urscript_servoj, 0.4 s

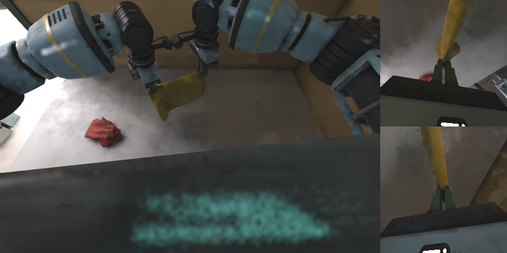R joints 104 21 -86 79 81 -87 -53, 575 -98 1006, 13 2 -99, 93 35 13, 8. L joints 101 23 -83 93 78 -95 0, 510 84 1004, 11 4 -99, -93 -35 -11, 8. Torso joints 476. Base. Camera 131 -7 1379, 49 -6 -87, -11 -99 0
servoj([1.8178, 0.3696, -1.5040, 1.3735, 1.4184, -1.5231, -0.9315]) # right
rq_move(236) # right
servoj([1.7692, 0.3978, -1.4547, 1.6245, 1.3692, -1.6524, -0.0044]) # left
rq_move(237) # left
set_torso([0.476])
set_base([0.000, 0.000, 0.0000])

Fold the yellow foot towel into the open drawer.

servoj([1.8194, 0.3862, -1.4937, 1.4169, 1.3520, -1.5522, -0.5437]) # right
rq_move(243) # right
servoj([1.7906, 0.3299, -1.4516, 1.3586, 1.3427, -1.5631, -0.5575]) # left
rq_move(244) # left
set_base([0.000, 0.000, -0.0001])
